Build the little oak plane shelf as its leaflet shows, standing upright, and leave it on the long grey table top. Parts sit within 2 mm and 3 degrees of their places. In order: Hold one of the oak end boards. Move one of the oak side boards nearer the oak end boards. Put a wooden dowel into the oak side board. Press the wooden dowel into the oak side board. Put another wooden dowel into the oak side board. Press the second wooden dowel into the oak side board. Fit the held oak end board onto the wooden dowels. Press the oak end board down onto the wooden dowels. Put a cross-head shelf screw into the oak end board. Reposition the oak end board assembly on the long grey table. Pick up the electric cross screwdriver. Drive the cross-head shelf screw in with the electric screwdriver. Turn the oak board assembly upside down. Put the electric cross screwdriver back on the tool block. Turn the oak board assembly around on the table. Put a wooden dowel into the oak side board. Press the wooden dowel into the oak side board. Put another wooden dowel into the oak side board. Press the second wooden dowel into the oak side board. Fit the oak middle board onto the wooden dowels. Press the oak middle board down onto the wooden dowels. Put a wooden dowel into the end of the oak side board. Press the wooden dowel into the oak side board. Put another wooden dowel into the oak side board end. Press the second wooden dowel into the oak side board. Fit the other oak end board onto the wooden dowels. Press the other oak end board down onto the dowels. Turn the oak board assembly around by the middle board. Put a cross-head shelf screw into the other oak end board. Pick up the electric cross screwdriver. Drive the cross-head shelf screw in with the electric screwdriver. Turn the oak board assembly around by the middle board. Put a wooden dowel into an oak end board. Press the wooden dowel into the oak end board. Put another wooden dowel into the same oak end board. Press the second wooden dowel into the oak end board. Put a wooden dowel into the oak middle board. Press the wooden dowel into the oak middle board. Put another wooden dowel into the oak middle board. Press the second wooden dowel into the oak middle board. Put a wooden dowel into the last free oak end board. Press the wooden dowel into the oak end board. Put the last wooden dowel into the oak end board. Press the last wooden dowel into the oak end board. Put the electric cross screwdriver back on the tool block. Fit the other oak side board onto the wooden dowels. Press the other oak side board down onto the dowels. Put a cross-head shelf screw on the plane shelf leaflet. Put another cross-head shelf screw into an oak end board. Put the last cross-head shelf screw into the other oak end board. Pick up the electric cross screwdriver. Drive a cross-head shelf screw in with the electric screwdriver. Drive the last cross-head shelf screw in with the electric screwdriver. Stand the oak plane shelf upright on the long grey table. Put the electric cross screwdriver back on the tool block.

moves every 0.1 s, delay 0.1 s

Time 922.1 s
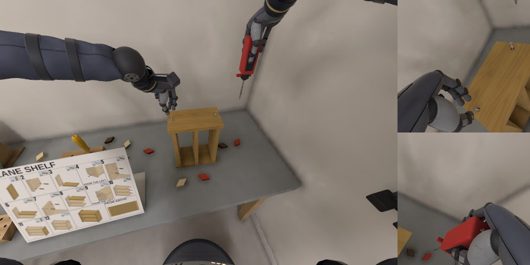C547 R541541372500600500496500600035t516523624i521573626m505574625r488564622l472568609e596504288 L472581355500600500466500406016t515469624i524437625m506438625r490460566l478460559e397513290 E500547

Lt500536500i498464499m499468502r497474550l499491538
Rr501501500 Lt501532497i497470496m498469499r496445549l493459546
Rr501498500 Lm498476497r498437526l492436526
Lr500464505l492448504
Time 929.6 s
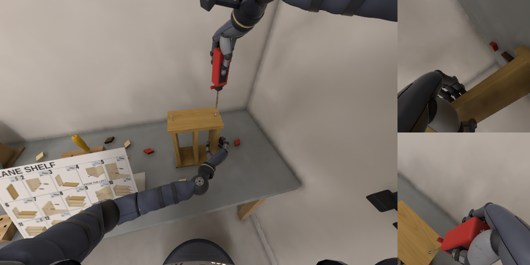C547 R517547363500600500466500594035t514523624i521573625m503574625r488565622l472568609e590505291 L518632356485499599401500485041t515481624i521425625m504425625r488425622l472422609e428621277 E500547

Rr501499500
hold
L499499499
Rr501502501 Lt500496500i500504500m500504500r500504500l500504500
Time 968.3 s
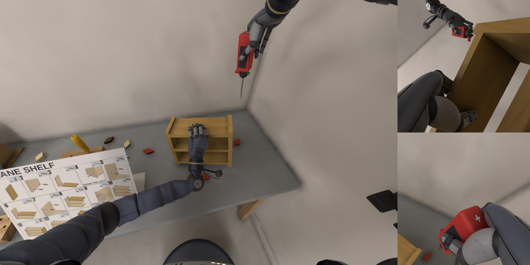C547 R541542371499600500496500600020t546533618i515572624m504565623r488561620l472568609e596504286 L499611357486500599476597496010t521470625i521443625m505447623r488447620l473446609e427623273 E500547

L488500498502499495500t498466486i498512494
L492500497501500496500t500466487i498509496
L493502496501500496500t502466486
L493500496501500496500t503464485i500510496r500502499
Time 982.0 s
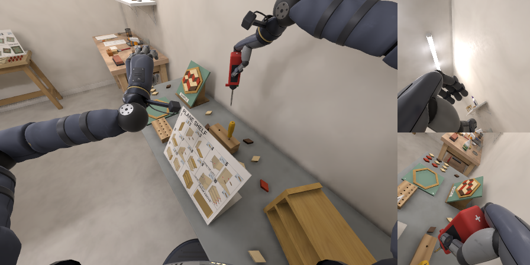C547 R537560382494600498454499589020t546533618i515571624m504565623r488561620l472568609e598521298 L463549370501534594500594466042t515481624i521425625m504425625r487425621l472423610e385563292 E500547

R495527516500482503500
R495526516500481502500
R494527516501482502500
R494533514501483502500
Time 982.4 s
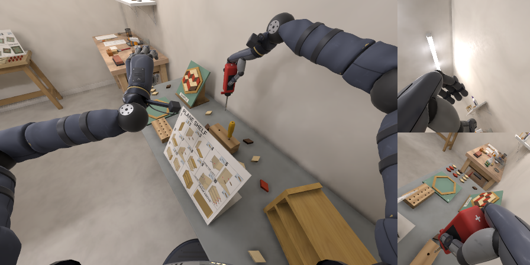C547 R534573390491600496431497572020t546533618i515571624m504565623r488561620l472568609e592534305 L463549370501534594500594466042t515481624i521425625m504425625r487425621l472423610e385563291 E500547

R496541511500485502500
R498548506500489501500e482529511
R499550502500493500500e490525504
R500545500500496500500e493521503
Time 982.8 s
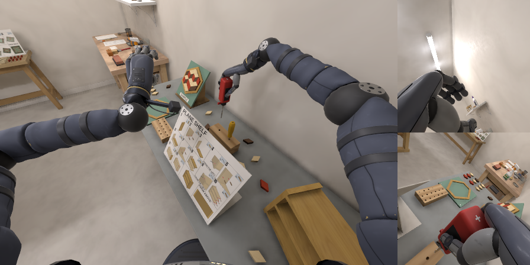C547 R532591395490599494417495555020t546533618i515571624m504565623r488561620l472568609e583547311 L463549370501534594500594466042t515481624i521425625m504425625r487425621l472423610e386563291 E500547

R500536499
R500519499
hold
R500498499
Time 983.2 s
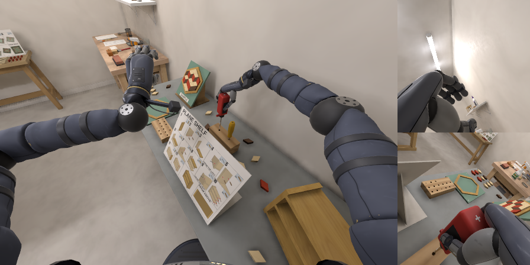C547 R532607395490599493415495552020t546533618i515571624m504565623r488561620l472568609e580555312 L463549370501534594500594466042t515481624i521425625m504425625r487425621l472423610e385563291 E500547

R500498499
hold
hold
R501499500
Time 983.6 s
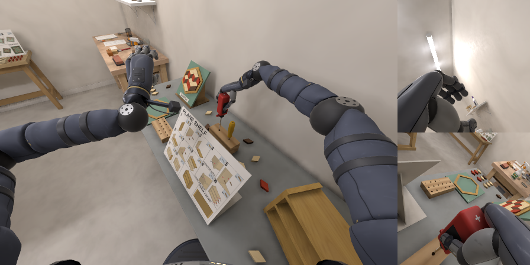C547 R532607395490599493415495552020t546533618i515571624m504565623r488561620l472568609e580555312 L463549370501534594500594466042t515481624i521425625m504425625r487425621l472423610e385563292 E500547

hold
hold
hold
R500504500
R499509500501499500500
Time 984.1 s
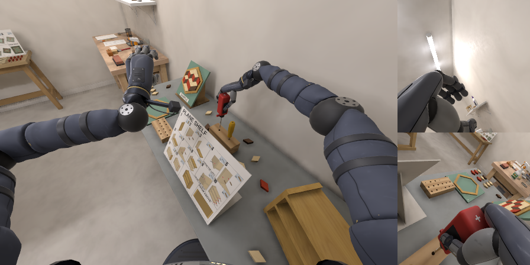C547 R533607395490599493415495552020t546533618i515571624m504565623r488561620l472568609e580555312 L463549370501534594500594466042t515481624i521425625m504425625r487425621l472423610e385563292 E500547

R499507500
hold
R500499499
hold
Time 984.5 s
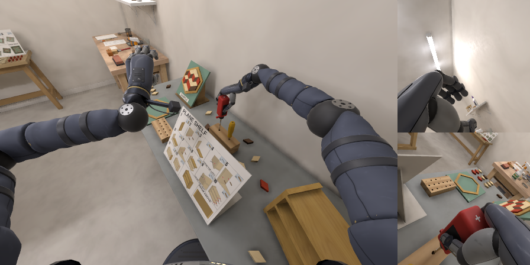C547 R532610395490599494414495551020t546533618i515571624m504565623r488561620l472568609e580557312 L463549370501534594500594466042t515481624i521425625m504425625r487425621l472423610e385563291 E500547

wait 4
R499501499
R499505499
R500507499
R500507500
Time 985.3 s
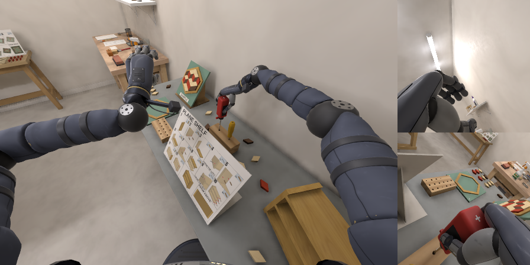C547 R532612395490599494414495551020t546533618i515571624m504565623r488561620l472568609e580558313 L463549370501534594500594466042t515481624i521425625m504425625r487425621l472423610e385563292 E500547

hold
R500500499
hold
hold
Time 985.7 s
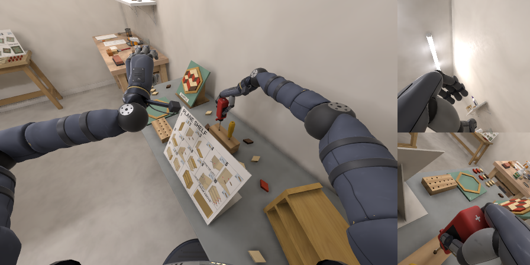C547 R532614395490599494414495551020t546533618i515571624m504565623r488561620l472568609e579559312 L463549370501534594500594466042t515481624i521425625m504425625r487425621l472423610e385563291 E500547

R500507500
R500515500
R500519500
R500517500
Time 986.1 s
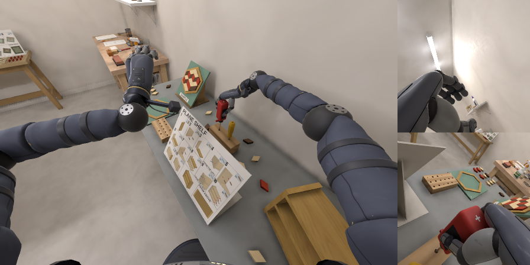C547 R532618395490599494414495551020t546533618i515571624m504565623r488561620l472568609e579561313 L463549370501534594500594466042t515481624i521425625m504425625r487425621l472423610e385563292 E500547

R500517499
R499516499
R499510499
hold
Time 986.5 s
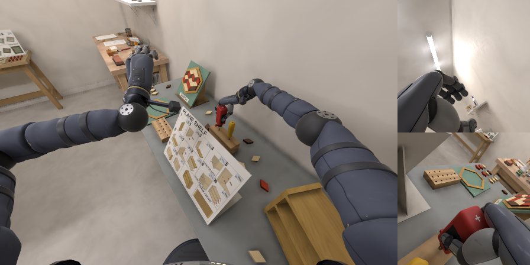C547 R532626395490599494414495551020t547533618i515571624m504565623r488561620l472568609e576566312 L463549370501534594500594466042t515481624i521425625m504425625r487425621l472423610e385563292 E500547

hold
R500499499t489535483i504474492m501492497
Rt495513497i502491498m500497499
Rt500499500i501501500m500501500r500501500l500501500
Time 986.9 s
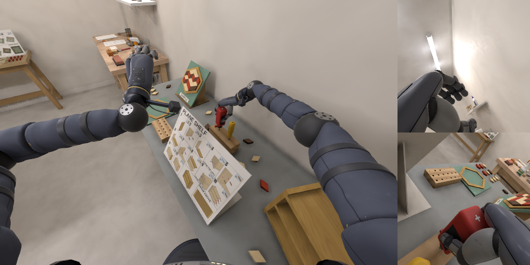C547 R532627395490599494414495551020t547533618i514571624m503564623r488561620l472568609e576566312 L463549370501534594500594466042t515481624i521425625m504425625r487425621l472423610e385563292 E500547

Rt499498500i501502500m500503500r500502500l500503500
Rt499498500i500503500m500504500r500504500l500504500
Rt498498500i498504500m501504500r500505500l500505500
Rt489484504i501514501m501512501r500517501l501511500
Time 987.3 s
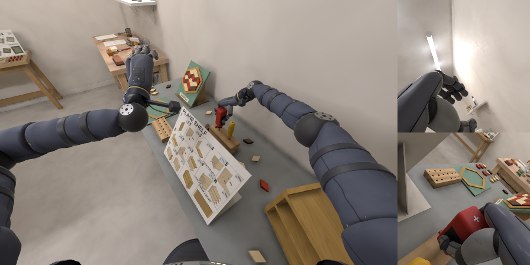C547 R532627395490599494414495551028t547528618i515575624m503568623r488564620l472571609e576566312 L463549370501534594500594466042t515481624i521425625m504425625r487425621l472423610e385563292 E500547

Rt478472505i503522501m501519502r500519502l501517500
Rt476477504i503517500m501518501r500522501l501515499
Rt484488502i502506500
Rt490498501i503497500l500504499
